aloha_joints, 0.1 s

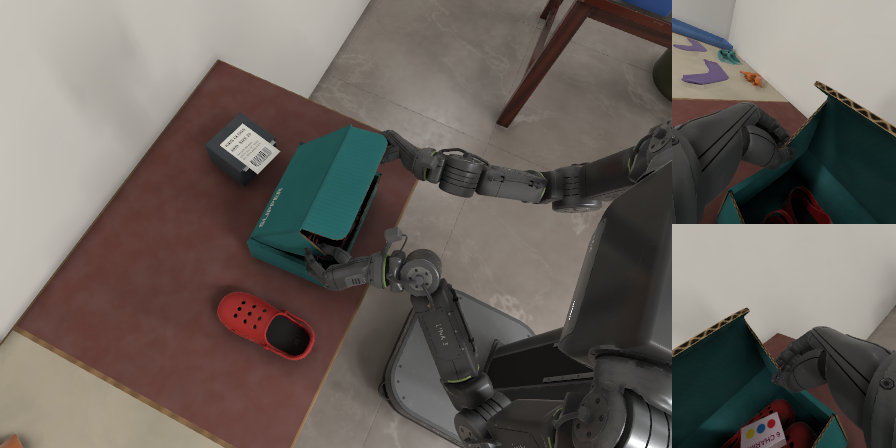R joints 1 17 -26 120 -28 -55 118, 533 -125 174, 75 53 -39, 58 -81 0, 5, tips 13 32 105, 19 51 106, 4 48 107, -10 41 101, -24 43 92. L joints 3 7 -34 116 -50 -70 129, 523 102 173, 87 -31 -39, -33 -94 0, 1, tips 14 -34 103, 17 -48 106, 4 -46 106, -10 -42 102, -23 -45 91. Torso joints 759. Base. Camera 405 340 966, 12 -36 -93, -89 -45 6
[0.049, 0.114, -0.588, 2.032, -0.873, -1.222, 2.257, 0.01, 0.014, -0.034, 0.103, 0.017, -0.048, 0.106, 0.004, -0.046, 0.106, -0.010, -0.042, 0.102, -0.023, -0.045, 0.091, 0.021, 0.294, -0.449, 2.103, -0.482, -0.958, 2.067, 0.06, 0.013, 0.032, 0.105, 0.019, 0.051, 0.106, 0.004, 0.048, 0.107, -0.010, 0.041, 0.101, -0.024, 0.043, 0.092, 0.759, 0.000, 0.000, 0.000]

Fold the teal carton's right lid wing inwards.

[0.038, 0.134, -0.577, 2.044, -0.831, -1.227, 2.230, 0.00, 0.015, -0.045, 0.099, 0.017, -0.036, 0.101, 0.004, -0.038, 0.102, -0.010, -0.042, 0.102, -0.023, -0.045, 0.091, 0.019, 0.349, -0.445, 2.109, -0.399, -0.952, 2.034, 0.00, 0.014, 0.046, 0.100, 0.017, 0.036, 0.101, 0.004, 0.036, 0.101, -0.010, 0.040, 0.101, -0.023, 0.043, 0.092, 0.759, 0.000, 0.000, 0.000]
